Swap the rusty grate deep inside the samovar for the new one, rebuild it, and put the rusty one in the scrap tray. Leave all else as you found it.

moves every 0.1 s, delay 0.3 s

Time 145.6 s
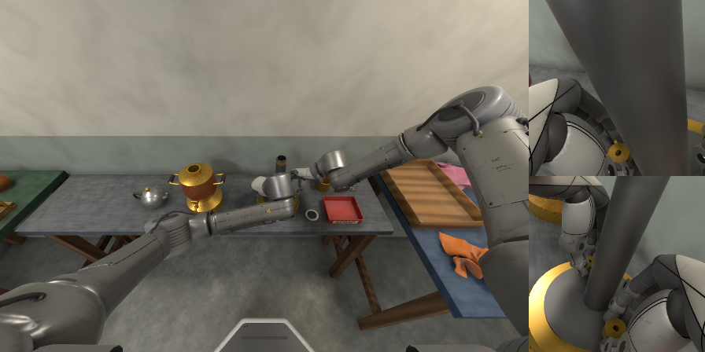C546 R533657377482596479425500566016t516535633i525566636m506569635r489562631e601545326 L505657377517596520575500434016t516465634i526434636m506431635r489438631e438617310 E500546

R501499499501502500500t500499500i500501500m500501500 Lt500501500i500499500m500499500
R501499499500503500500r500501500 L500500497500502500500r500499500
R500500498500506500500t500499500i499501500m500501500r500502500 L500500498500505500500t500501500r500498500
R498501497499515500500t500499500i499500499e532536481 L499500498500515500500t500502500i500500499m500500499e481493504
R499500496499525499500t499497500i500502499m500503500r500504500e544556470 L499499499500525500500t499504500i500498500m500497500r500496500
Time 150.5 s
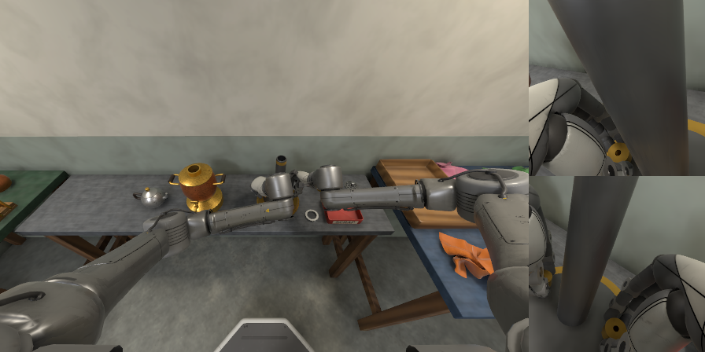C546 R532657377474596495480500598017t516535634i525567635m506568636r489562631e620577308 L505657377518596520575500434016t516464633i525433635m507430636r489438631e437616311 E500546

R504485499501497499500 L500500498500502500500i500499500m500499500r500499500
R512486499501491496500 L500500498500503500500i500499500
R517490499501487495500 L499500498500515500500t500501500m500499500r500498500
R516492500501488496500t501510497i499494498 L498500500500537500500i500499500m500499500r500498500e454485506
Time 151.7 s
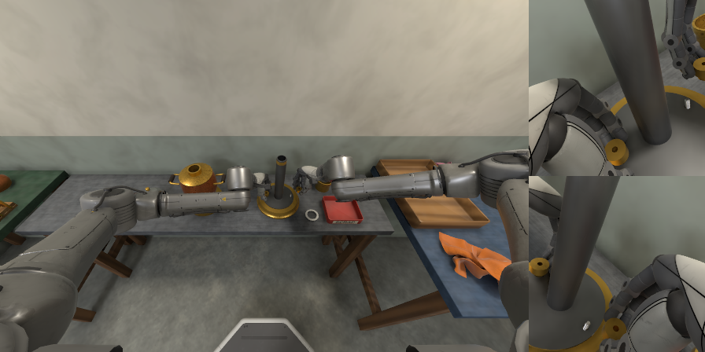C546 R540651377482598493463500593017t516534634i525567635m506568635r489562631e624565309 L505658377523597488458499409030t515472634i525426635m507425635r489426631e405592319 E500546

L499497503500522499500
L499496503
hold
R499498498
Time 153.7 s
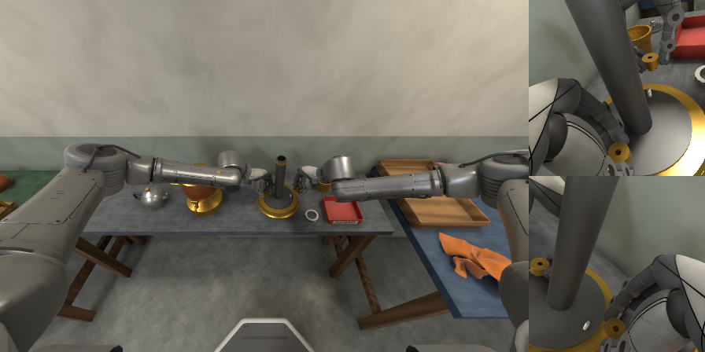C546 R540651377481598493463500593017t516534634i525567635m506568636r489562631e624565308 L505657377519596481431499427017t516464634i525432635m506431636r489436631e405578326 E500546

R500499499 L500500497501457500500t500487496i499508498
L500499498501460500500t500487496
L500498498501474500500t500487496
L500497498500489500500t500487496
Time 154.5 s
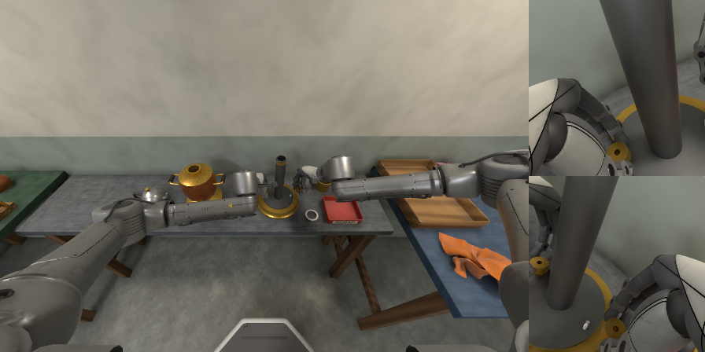C546 R540651377482598493463500593017t516534634i525567635m506568636r489562631e624565309 L505656377527596500502499400016t516464634i525432635m506430636r489436631e410606313 E500546

R501499499 L499498499t499491497i500505498e500496503
R506500499 L499492499t499491497
R513501499500499499500 L497486498501501501500t499491497
R523504499501499498500 L488485493501508502500t499491498i499504499
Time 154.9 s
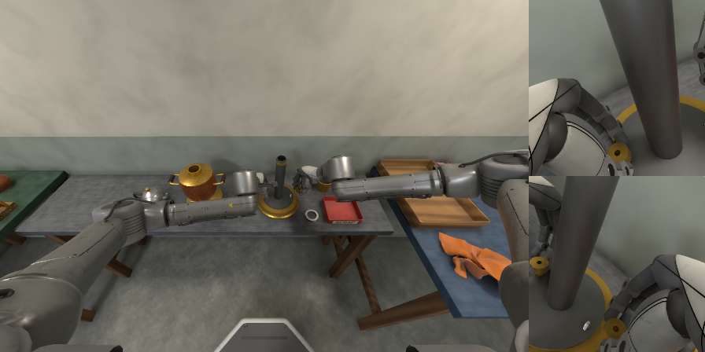C546 R540651377482598493463500593017t516534634i525567635m506568636r489562631e624565309 L505656377527596500502500400017t516465634i524432635m506431636r489436631e410605314 E500546

R530508499501500498500e509497492 L477489488501517504500t499490497
R527517498e506505493 L464495483501523505500t499489497
R518525499500500499500t502510497i499495499 L456501480501525506500t499488496i499505498
R508527499t502511496m500495498 L460513481500521505500t499486496i499506498m500507497
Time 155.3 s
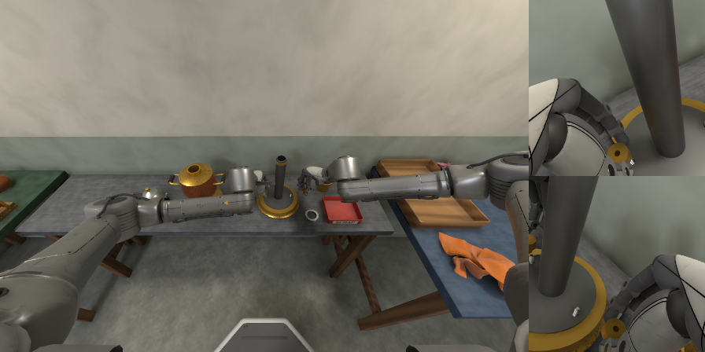C546 R549653377483598494462500593017t516534634i525567635m506568636r489562631e628564306 L500652375524597499491501400017t516465634i525433635m506431636r489436631e403600314 E500546

R502523499 L470523486500516503500t499486496
R500517499 L483528492t499486496e491502492
R499511499t502509497 L493527496500503500500t499486496
R500505499 L499520498t499486496
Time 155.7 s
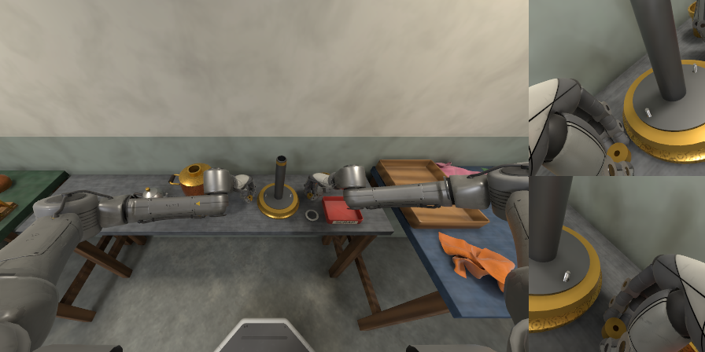C546 R554663377484599493462500593017t516535634i526568636m506568636r489562631e628570304 L485657368516599494462501407016t516464634i524433635m506431636r489436631e388593309 E500546

L500513499t499486496
L499506499t498486496m500508497
Lt498486496
L500499499500500500500t498486496
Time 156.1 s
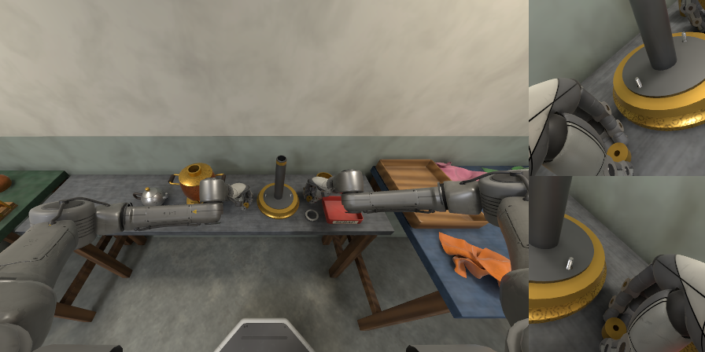C546 R554667377484599493462500593017t516535633i525567636m506568636r489562631e627573303 L483665367515599494460501409016t516464634i524433635m506431636r489436631e388597306 E500546

Lt498486496
Rt501507499i499496499m500497499 Lt499490497i500505499m500506498
Rt500502500i500499500m500499500 Lt499496499i500502499m500502499
R500499500500499500500t500499500i500501500m500501500 Lt500501500i500499500m500499500
Rr500501500 Lr500499500
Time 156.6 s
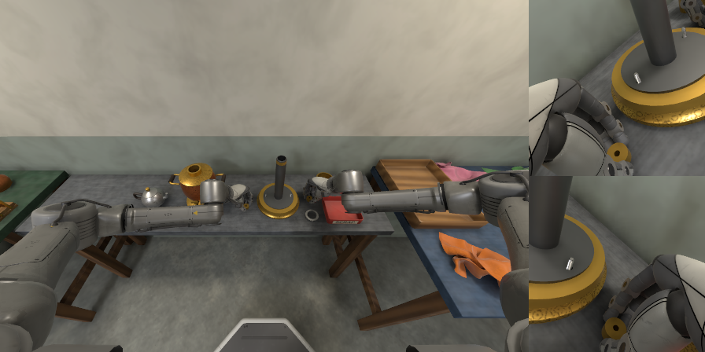C546 R554667377484599493462500593017t516535633i525567636m506568636r489562631e627573303 L483666367515599494460500408016t516464634i524433635m507431636r489436631e388597306 E500546

Ri500501500m500501500r500502500 Lt500501500i500499500m500499500r500498500
Rt500499500i500501500m500501500 Li500499500
Rt500497500i500503500m500504500r500504500 Lt500503500i500497500m500497500r500496500
Rt499492500i500508500m500509500r500509500 Lt499508499i500493500m500494499r500491500
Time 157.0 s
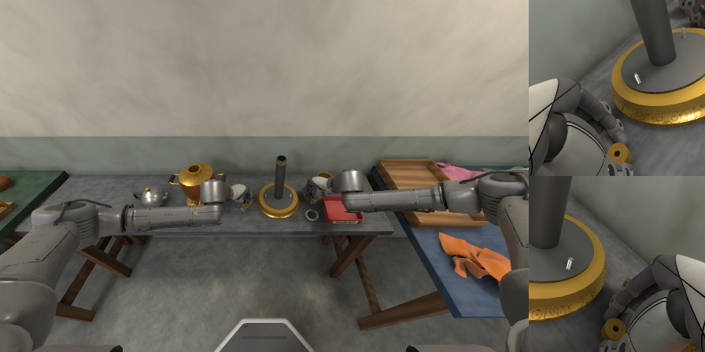C546 R554667377484599493462500592020t516533634i526569636m506569636r489563631e627573304 L483666367515599494460500408020t516466634i525431635m507429636r489436631e388597306 E500546

R499498499t499492500r500513500 L500498499t498510499i500489500m500492499r500487500
R499492499t499495500m500504499 L500491499t498512500i500488501m500491500r500487500
R500484498501501499500i499502499 L500483500t498510500i500489500m500491500r500488500
R499472497i499500500 L499470500501504501500i500494500m500494500
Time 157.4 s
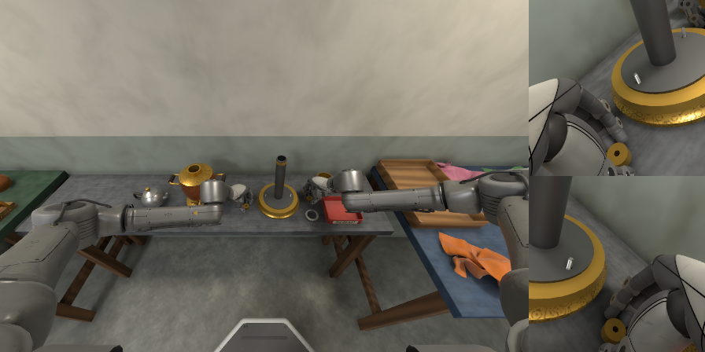C546 R554666377484599493462500592034t515526634i526575636m506577636r489572631e627573304 L483666367515599494460500408033t515473634i525424635m507424635r489427631e388597306 E500546

R498463495501499497500 L499459498502508501500i500498500
R494458492503497493500e502465506 L500449499502510501500i500501500e489459513
R492461488504497490500e499468506 L500446499502511501500e490454514
R492469488504497490500e498476506 L500444499503512501500e491452512
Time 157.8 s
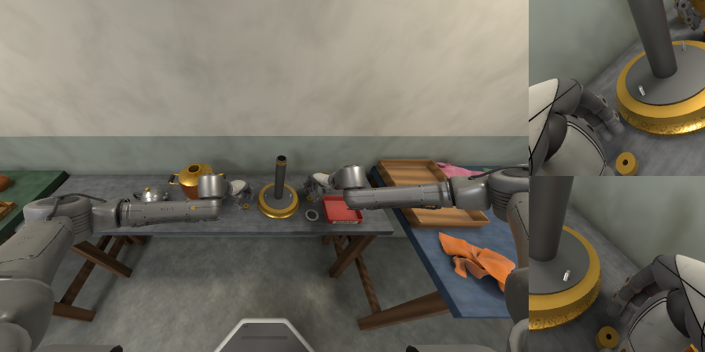C546 R554656376486599495462500592037t514525634i525577636m506577635r489578631e629566303 L483655367514599494455502411051t513482634i525414635m507415635r488415631e385590309 E500546

R494479490503497492500e497484505 L500445498503512500500e493452510
R497489495 L502445499502512500500e495452509
L505445500502513501500
L513447503503514501500
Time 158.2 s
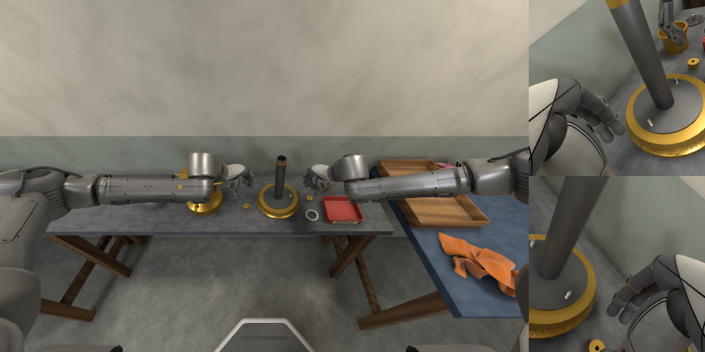C546 R551644372499600500458500591036t514525634i525577636m506577635r489578631e630555305 L484633367513599497441505419051t513483634i525415635m507415635r488415631e381571313 E500546

L521450505504516501500
L530456507504516501500
L537462509504516501500
L544470511504516501500
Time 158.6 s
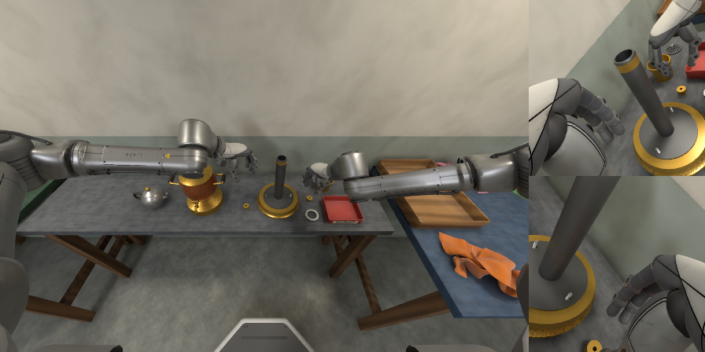C546 R551643372500600500458500591036t514525634i525577636m506577635r489578631e630554305 L488612369511599499426507433051t513483634i525416635m507415635r488415631e383553317 E500546

L547476512504516501500e542481525
L546482512504515501500e544484523
L541487511503513500500
R499499498 L527498507502508500500
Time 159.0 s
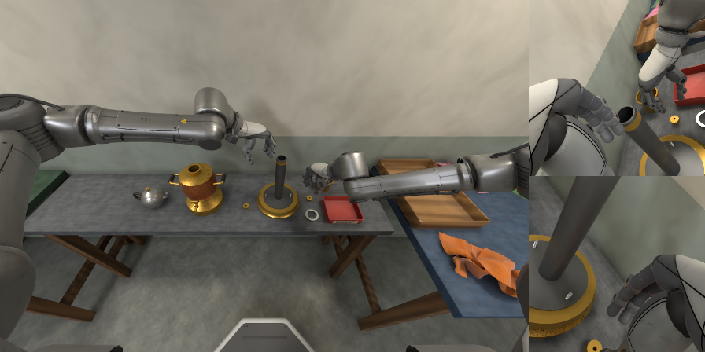C546 R551643372500600500458500591036t514525634i525577636m506577635r489578631e630554305 L503600372509600501414509450051t513483634i525416635m507415635r488415631e392544324 E500546

L512507502502504500500
L502509499
L499504499
hold
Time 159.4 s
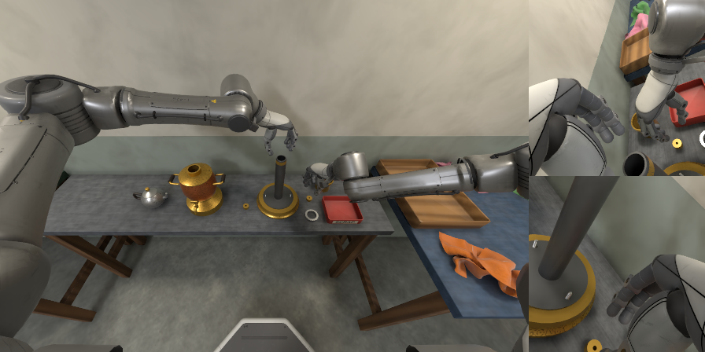C546 R551643372500600500458500591036t514525634i525577636m506577635r489578631e629554305 L518598376508600503407509465051t513483634i525416635m507415635r488415631e408540332 E500546

hold
L499505499
L499511499500500499500
L498517500
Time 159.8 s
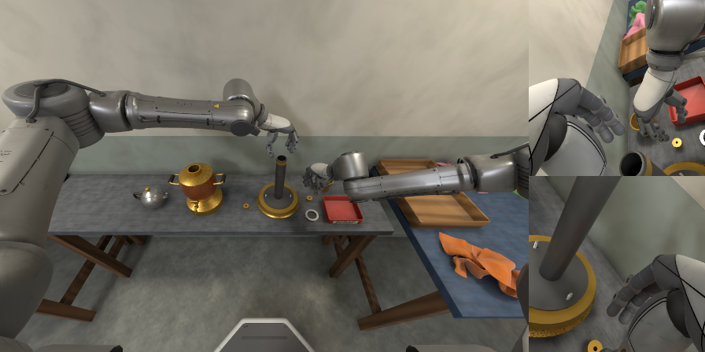C546 R551643372500600500458500591036t514525634i525577636m506577635r489578631e630554305 L518599376509600504407510465051t513483634i525416635m507415635r488415631e409542332 E500546

L499519500
L499517499
L499513498
hold
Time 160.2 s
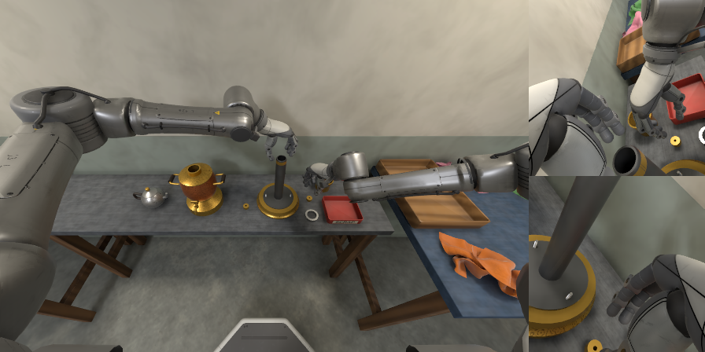C546 R551643372500600500458500591036t514525634i525577636m506577635r489578631e630554305 L518605377510599504407510465051t513483634i525416635m507415635r488415631e409546332 E500546

L499502498
hold
hold
Lt502486500i502505501m500506501
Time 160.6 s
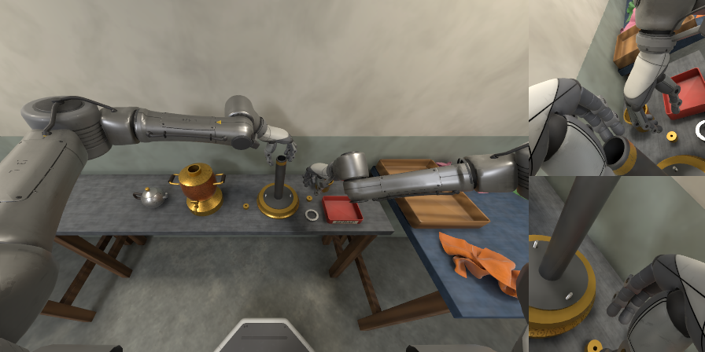C546 R551643372500600500458500591036t514525634i525577636m506577635r489578631e630554305 L518609377509599504407510465051t513483634i525416635m507415635r488415631e409549332 E500546

Lt502487501i503508500m500508499
Lt504477495i501511498m499510497
Lt505475493i499511498m499510497
Lt505475491i498510497m499510496
Lt505476491i498510498
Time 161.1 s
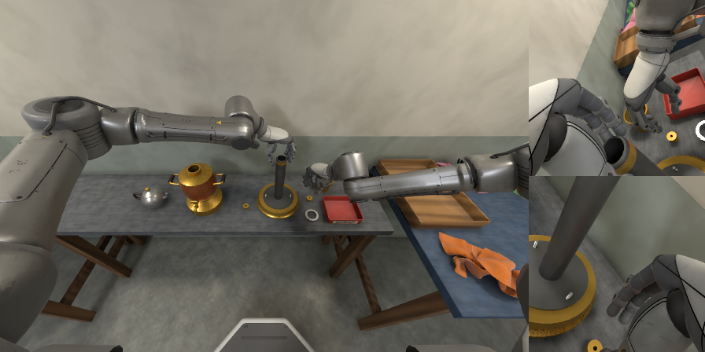C546 R551643372500600500458500591036t514525634i525577636m506577635r489578631e630554305 L518609376509599504407510465038t515473634i526420636m507420636r488415631e409549332 E500546

Lt505476490
hold
Li499511497
Lt505477491
hold
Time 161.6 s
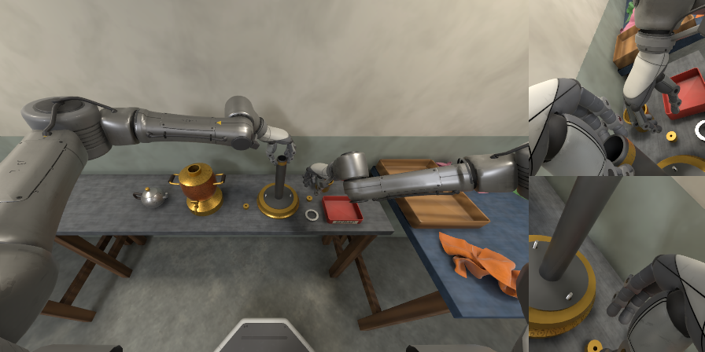C546 R551643372500600500458500591036t514525634i525577636m506577635r489578631e630554305 L518609376510599504407510465029t516467632i527424635m505421634r488415631e409549332 E500546

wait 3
L499497499
hold
hold
Ri500498499r500499500 L499495498
Rt500505499i500496499m500499500 L499493498
Rt500500501i500499500 L499490499
Rt500502500i500499500m500500501 L499488499
Rt500498501i500502501m500500501 L499486498
Ri500501500 L499483498e501487500
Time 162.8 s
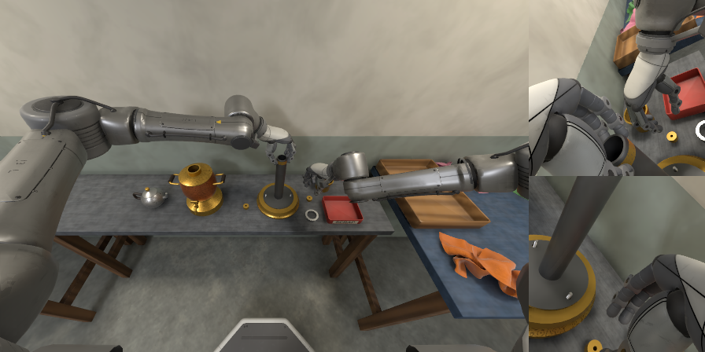C546 R551643372500600500458500591035t514525634i525575635m506577635r489577631e630554305 L518608376509599504407510465029t516467632i528424634m505421634r488415631e408548332 E500546

Rt500499500m500499500 L498483497
L496485497
L491490495
L487492494
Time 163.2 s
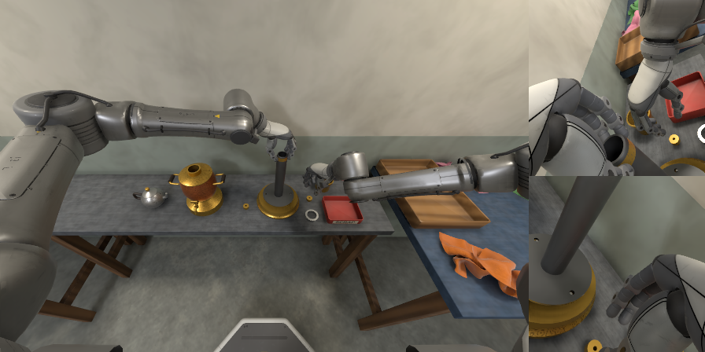C546 R551643372500600500458500591035t514525634i525575636m506576636r489577631e630554305 L518603376510599504407510465029t516467632i528424634m505421634r488415631e408543331 E500546

L481495492
R498499499 L476497489
R493500500 L470498487
R485502501501500500500 L466497486499500500500
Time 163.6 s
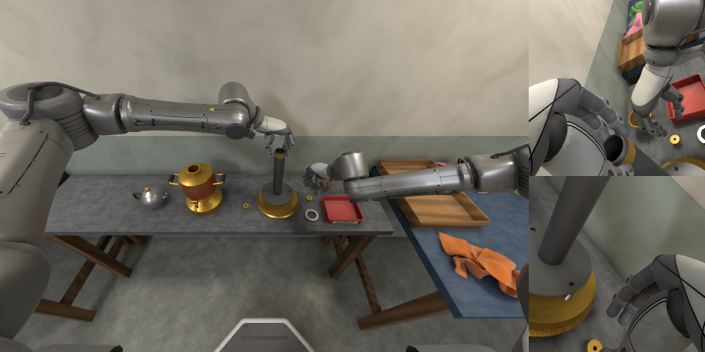C546 R551643372500600500458500591035t514525634i525575635m506576636r489577631e630554305 L514600375510599504407510465029t516467632i528424634m505421634r488415631e403542329 E500546

R474504502502500500500 L465497485
R464506503502500501500 L466497485
R457508504502500501500e471520522 L469498486e475495482
R453509505503500501500e467520523 L472498488500500500500e480494484
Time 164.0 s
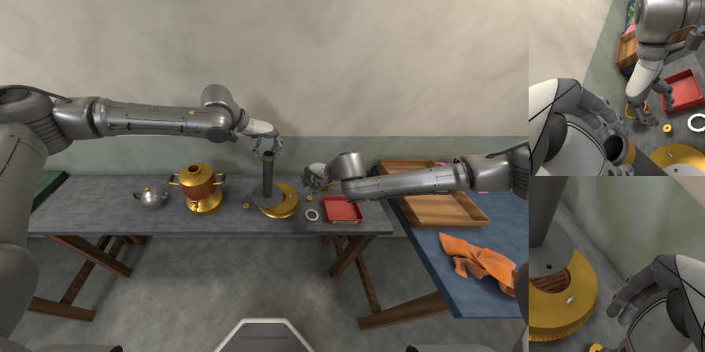C546 R547644373500600500458500591035t514525634i525575635m506576636r489577631e627557308 L502600371510599504407510465029t516467632i528424634m505421634r488415631e392541323 E500546

R455508505503500501500 L479498491e484495487
R460507504 L485497493e491498492
R470505503502500501500 L491497495e496498496
R480502502 L495497496e498499498
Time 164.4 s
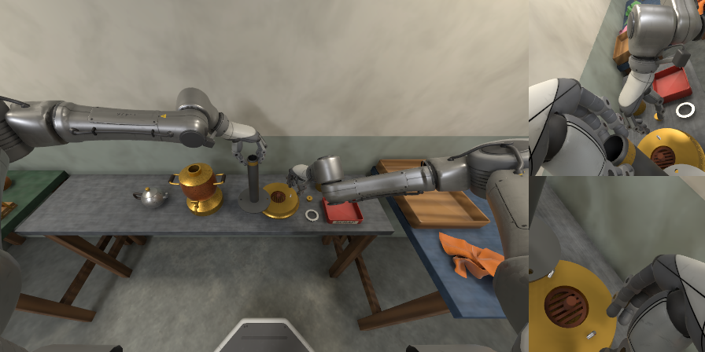C546 R530648375499600503458496590035t514525634i525575635m506576636r489577631e615565316 L490600366510599504407510465029t516467632i528424634m505421634r488415631e382540316 E500546

R491501500 Le500499500
hold
hold
hold
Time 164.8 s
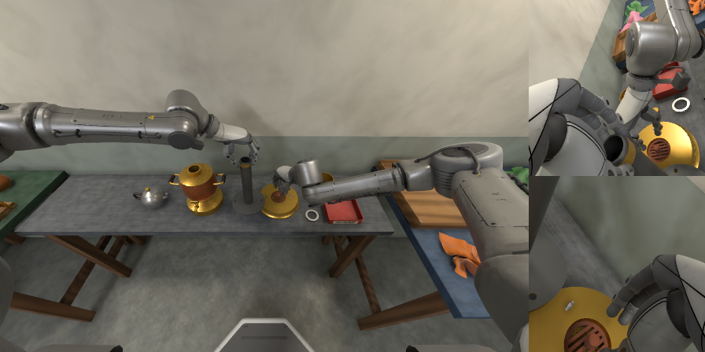C546 R519650377498600505458495590035t514525634i525575635m506576636r489577631e608569320 L486600364510599503407510465029t516467632i528424634m505421634r488415631e380539314 E500546

hold
hold
L501498498
hold
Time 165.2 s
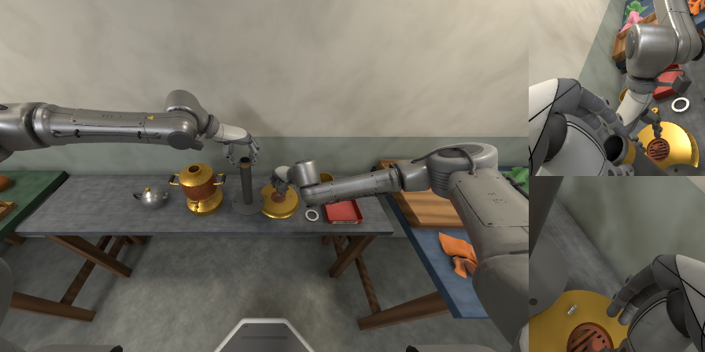C546 R518650377498600505458494590035t514525634i525575635m506576636r489577631e608570320 L486600364510599503407510465029t516467632i528424634m505421634r488415631e380539314 E500546

hold
hold
R500504498
R501510498
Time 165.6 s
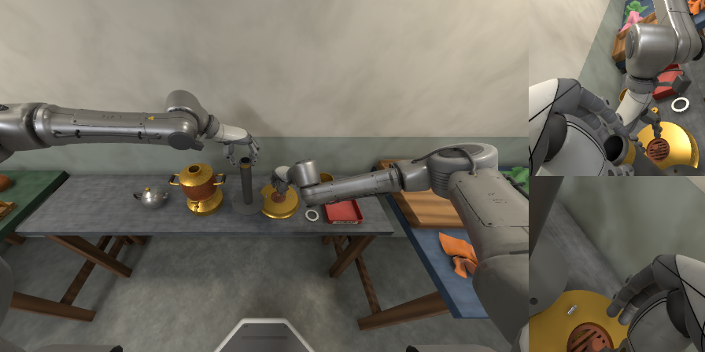C546 R519650377498600505458494590035t514525634i525575635m506576636r489577631e608570320 L486601364510599503407510465029t516467632i528424634m505421634r488415631e380539314 E500546

R501516498500501501500
R500518499
R500517498
R500513499
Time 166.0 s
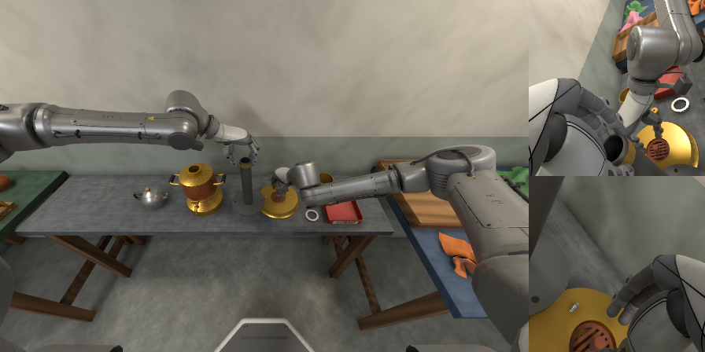C546 R519652377498600505458494590035t514525634i525575635m506576636r489577631e608571320 L486601364510599503407510465029t516467632i528424634m505421634r488415631e380539314 E500546

hold
R500501499
hold
hold
